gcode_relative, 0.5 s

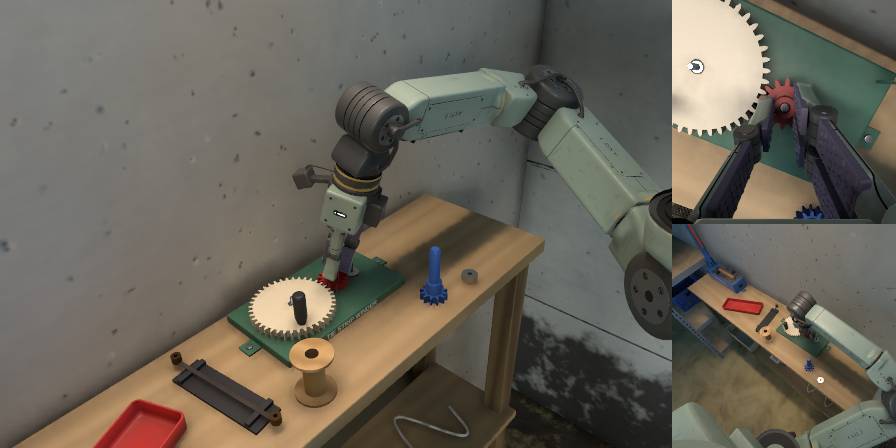R 633 211 56, 25 10 -96, 40 -91 0, 15. Camera 121 677 552, 62 -58 -53, -71 -71 -6

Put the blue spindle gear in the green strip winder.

G91 G1 X0.0 Y0.0 Z0.0 A0.0 B0.0 C0.0 S27.5
